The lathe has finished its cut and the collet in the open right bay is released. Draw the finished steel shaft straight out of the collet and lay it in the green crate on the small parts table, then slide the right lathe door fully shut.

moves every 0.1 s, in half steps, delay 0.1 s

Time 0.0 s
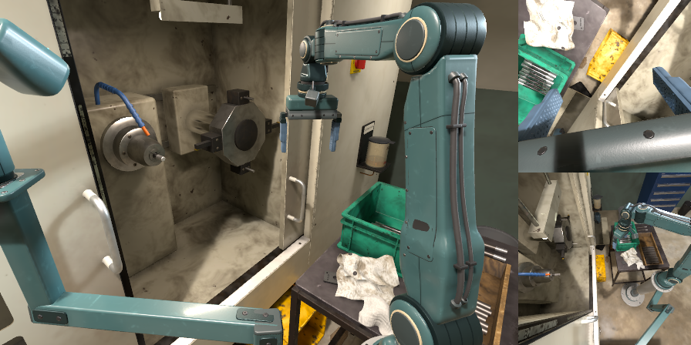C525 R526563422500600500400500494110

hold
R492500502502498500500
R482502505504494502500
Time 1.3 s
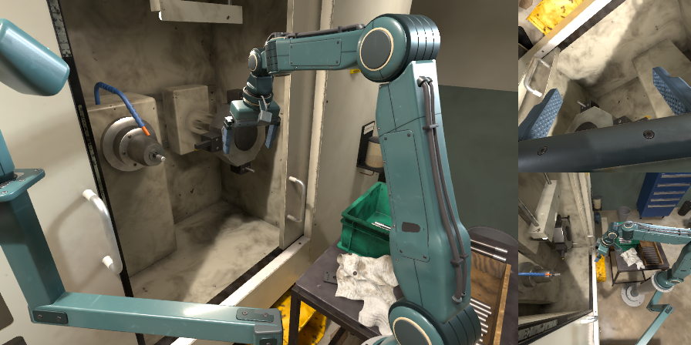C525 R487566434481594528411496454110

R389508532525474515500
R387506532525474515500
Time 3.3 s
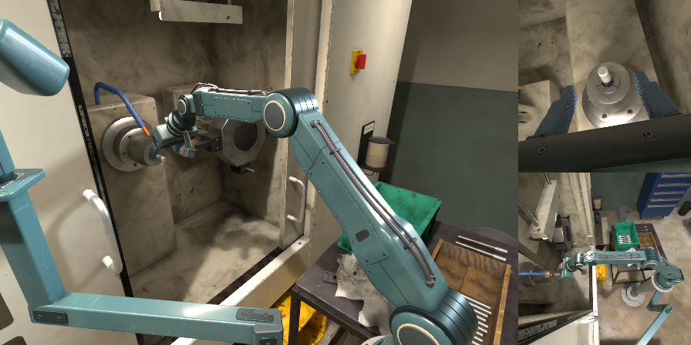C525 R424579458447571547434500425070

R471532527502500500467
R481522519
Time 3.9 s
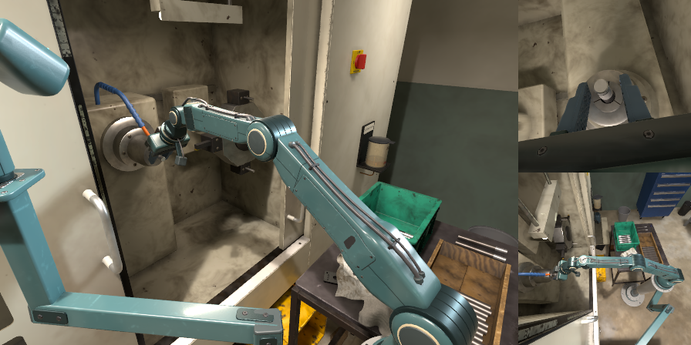C525 R418586464448571547434500425036

R500500500500500500464
hold
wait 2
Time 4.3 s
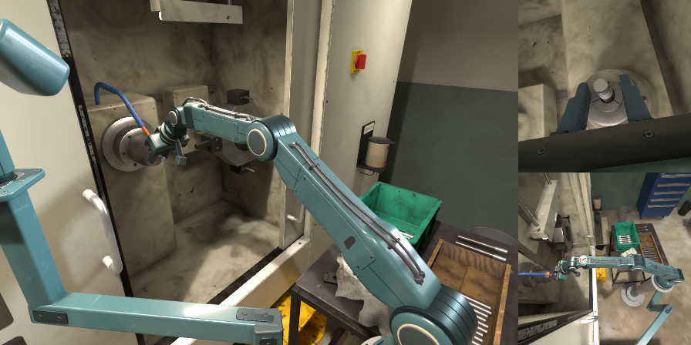C525 R418586464447571547434501425036

hold
hold
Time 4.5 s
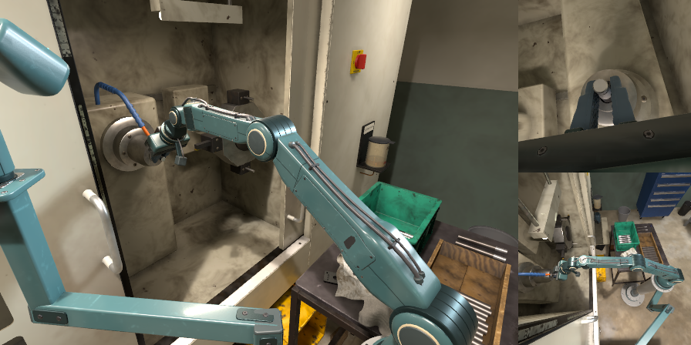C525 R418586464447571547434500425015

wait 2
R512500490
R525500477
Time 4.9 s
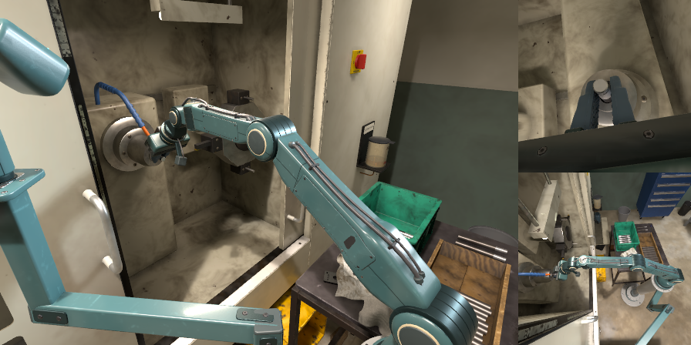C525 R418586464447571547434500425015

R541500463
R550502454
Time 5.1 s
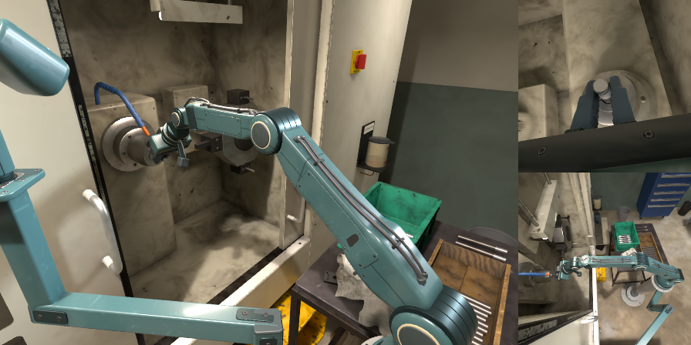C525 R419586462447570548433501425015

R554502450
R556502448
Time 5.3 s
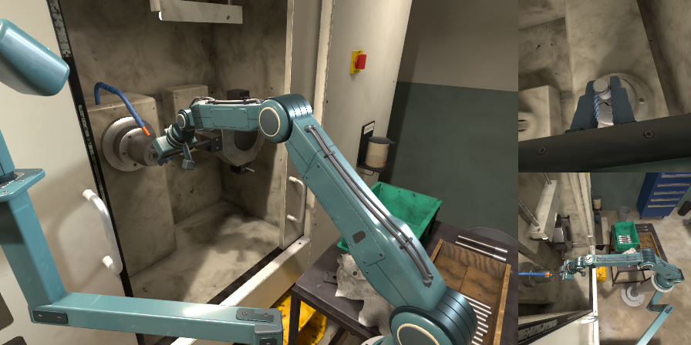C525 R425586457447570548433501425015

R560500446
R568500442
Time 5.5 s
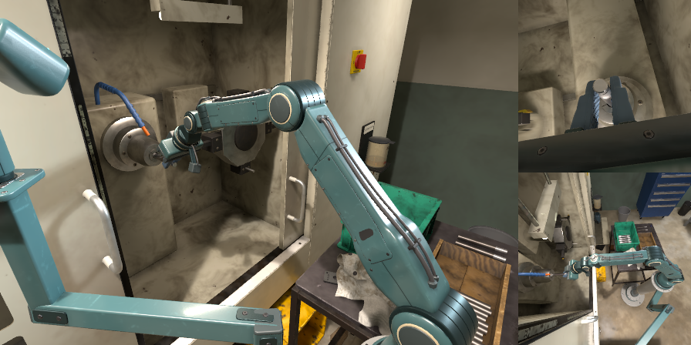C525 R430586452447570548433501425015

R584500437498498496500
R598500439498498494500
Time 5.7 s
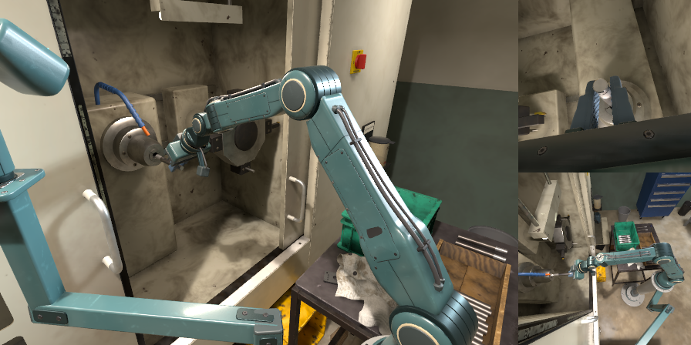C525 R437587446448571547434501425015

R610502450500500490500
R617506466500502486500
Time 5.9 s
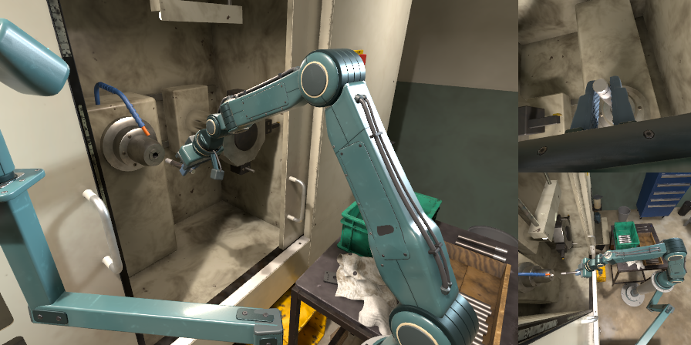C525 R447587441449572546434502425015

R622506486499502482500
R624508502499504480500
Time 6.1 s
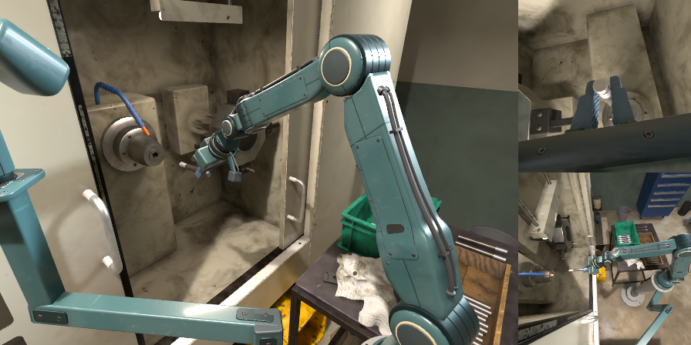C525 R456587438452574547434504425015

R624508512499504478500
R623508516497504478500
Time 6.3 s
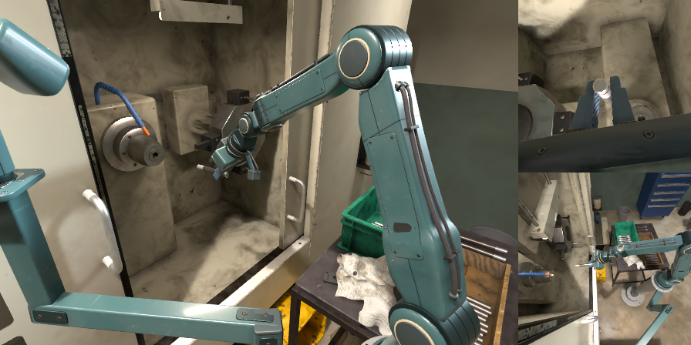C525 R472588438459578547434510426015

R625508518497504478500
R621508516495504480500
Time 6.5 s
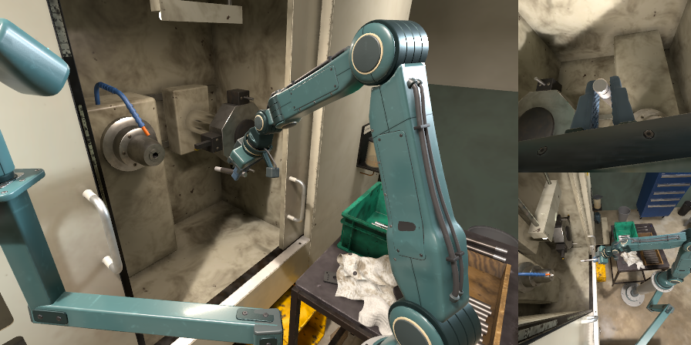C525 R484589440466582547434514426015

R623510516495504480500
R623508516493504480500
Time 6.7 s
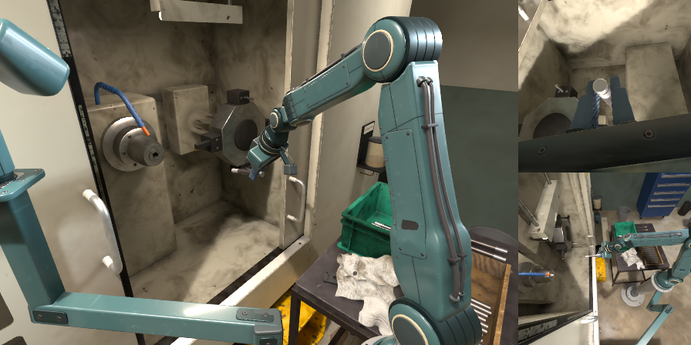C525 R497590442472585546434517427015

R621508516493504480500
R623508516493506482500
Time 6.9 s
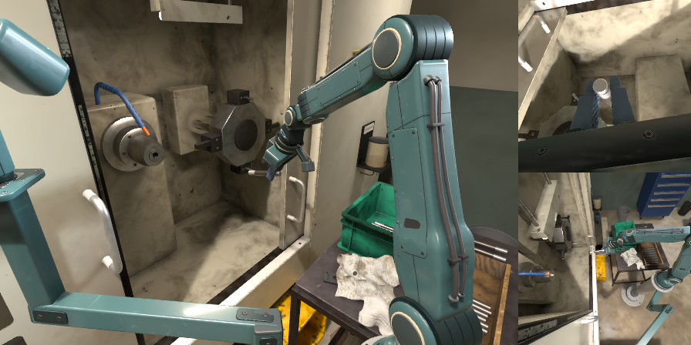C525 R509591443479587544434520427015

R621508516493506484500
R623508516491506484500
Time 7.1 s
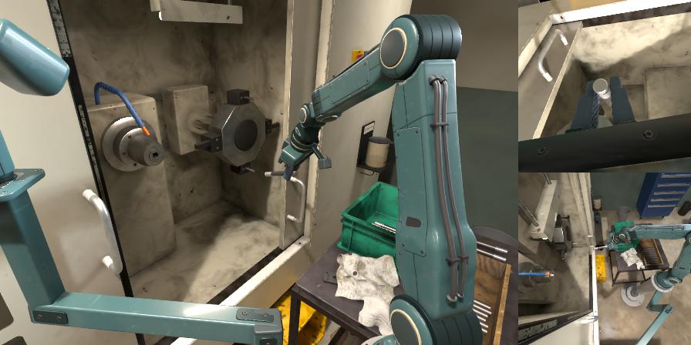C525 R521592445485589542434523428015

R619508516490504486500
R619508514490504486500
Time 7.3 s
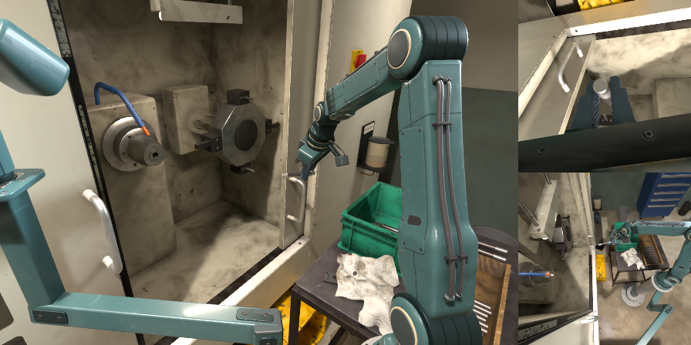C525 R534593447490592539434524428015

R619508514492506488500
R619508514492506488500
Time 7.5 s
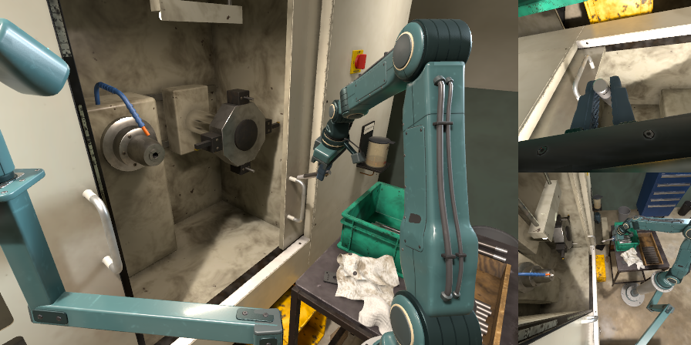C525 R546594448495593536434524428015

R621508516492504490500
R619506514492504490500
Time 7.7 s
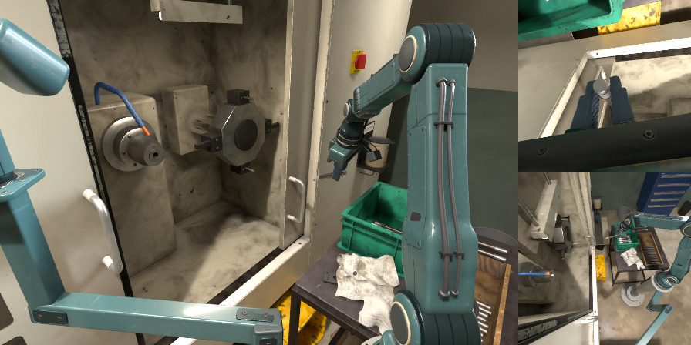C525 R555595449498594534434524429015

R621508514492502492500
R619506514492502492500
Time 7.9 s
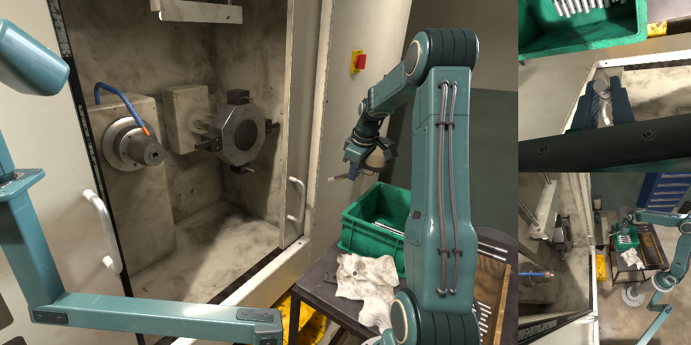C525 R567595451501595530434524429015

R619508516492502492500
R617506516492502492500
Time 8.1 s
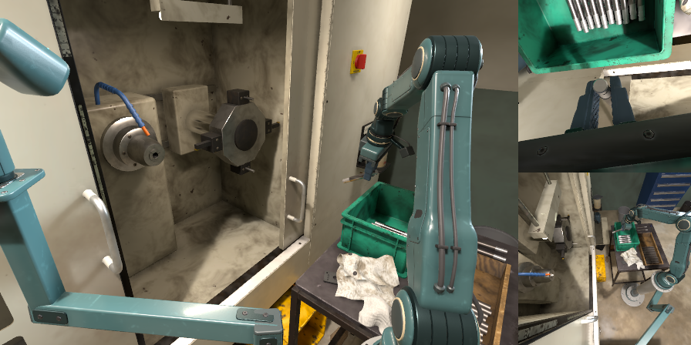C525 R582596453505596527434523428015

R617506516494500494500
R609506514496500494500
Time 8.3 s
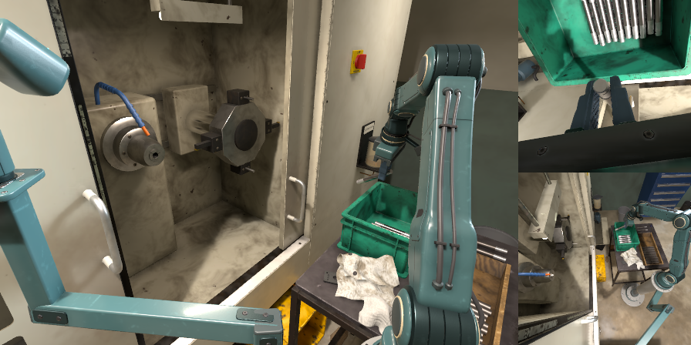C525 R594597455507597524434522428015

R586506511496500496500
R556504506498500496500
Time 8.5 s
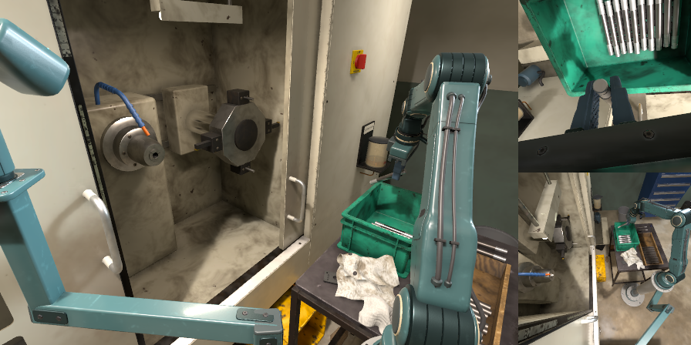C525 R605598456509597522435522427015

R528500503
hold
